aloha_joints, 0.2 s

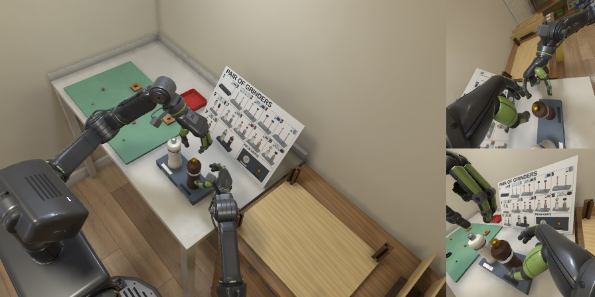R joints 54 27 -48 102 -120 54 -112, 526 45 144, -12 81 -57, 99 15 0, 66, tips 15 6 124, 24 88 126, 6 87 125, -10 41 66, -21 39 60. L joints 81 28 -41 88 81 -97 -4, 520 103 252, -1 0 -100, -54 84 1, 34, tips 15 -22 124, 24 -71 126, 7 -71 125, -10 -40 67, -21 -39 60. Torso joints 322. Base. Camera 82 -447 1113, 46 44 -78, 75 -65 7
[1.416, 0.485, -0.723, 1.537, 1.408, -1.691, -0.066, 0.35, 0.015, -0.022, 0.124, 0.024, -0.071, 0.126, 0.007, -0.071, 0.125, -0.010, -0.040, 0.067, -0.021, -0.039, 0.060, 0.951, 0.466, -0.841, 1.783, -2.092, 0.940, -1.956, 0.69, 0.015, 0.006, 0.124, 0.024, 0.088, 0.126, 0.006, 0.087, 0.125, -0.010, 0.041, 0.066, -0.021, 0.039, 0.060, 0.322, 0.000, 0.000, 0.000]

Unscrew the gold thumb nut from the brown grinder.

[1.413, 0.454, -0.714, 1.460, 1.475, -1.704, -0.245, 0.35, 0.015, -0.023, 0.124, 0.024, -0.071, 0.126, 0.007, -0.071, 0.125, -0.011, -0.040, 0.066, -0.021, -0.039, 0.059, 0.950, 0.464, -0.842, 1.783, -2.097, 0.941, -1.953, 0.69, 0.015, 0.006, 0.124, 0.023, 0.088, 0.126, 0.006, 0.087, 0.125, -0.010, 0.040, 0.066, -0.021, 0.039, 0.059, 0.322, 0.000, 0.000, 0.000]
